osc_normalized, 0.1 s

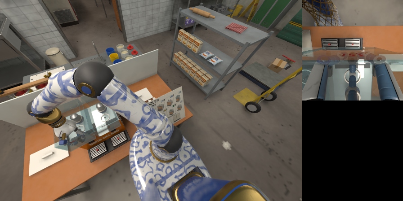R 323 390 270, -28 0 -96, 48 87 -14, 28, tips 0 -23 147, 19 10 146, -19 11 146. Base. Camera 1 117 878, 47 -27 -84, -49 -87 0

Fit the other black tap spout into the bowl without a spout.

[0.000, 0.000, 0.000, 0.000, 0.000, 0.000, 0.57, 0.000, 0.000, 0.000, 0.000, 0.000, 0.000, 0.000, 0.000, 0.000, 0.000, 0.000, 0.000]
